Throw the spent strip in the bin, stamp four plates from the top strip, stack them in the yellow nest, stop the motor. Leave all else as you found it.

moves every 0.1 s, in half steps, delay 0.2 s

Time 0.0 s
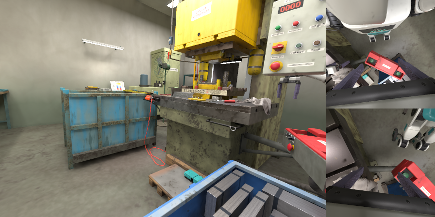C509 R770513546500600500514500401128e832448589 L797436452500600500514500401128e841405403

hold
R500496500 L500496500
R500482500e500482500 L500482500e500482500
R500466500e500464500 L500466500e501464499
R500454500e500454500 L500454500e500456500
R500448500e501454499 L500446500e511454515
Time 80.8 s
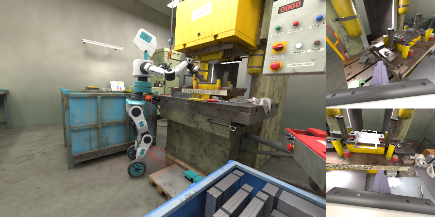C509 R603478621570559540550499413000e514475543 L559464742586550508509500400000e446446785

hold
hold
hold
hold
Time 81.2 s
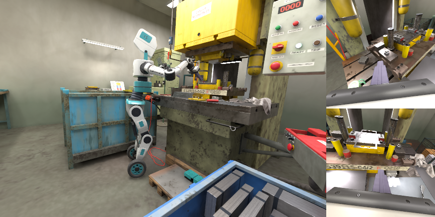C509 R603478621570559540550499413000e514475543 L559464742586550508509500400000e446446785

hold
hold
hold
hold
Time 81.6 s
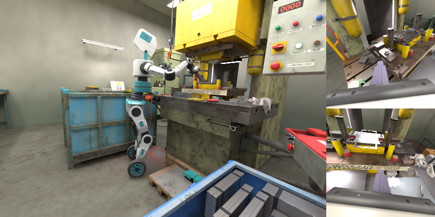C509 R603478621570559540550499413000e514475543 L559464742586550508509500400000e446446785

hold
hold
hold
hold
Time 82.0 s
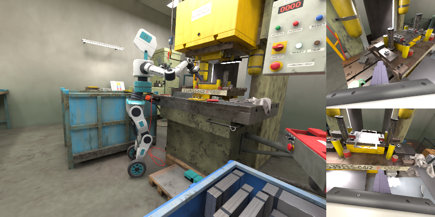C509 R603478621570559540550499413000e514475543 L559464742586550508509500400000e446446785

hold
hold
hold
hold
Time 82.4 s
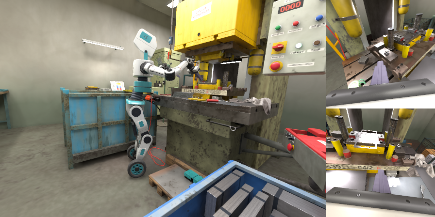C509 R603478621570559540550499413000e514475543 L559464742586550508509500400000e446446785

hold
hold
hold
hold
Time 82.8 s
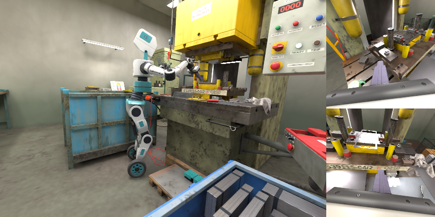C509 R603478621570559540550499413000e514475543 L559464742586550508509500400000e446446785

hold
hold
hold
hold
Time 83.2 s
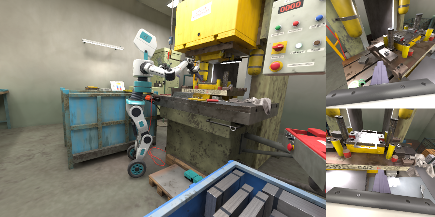C509 R603478621570559540550499413000e514475543 L559464742586550508509500400000e446446785

hold
hold
hold
hold
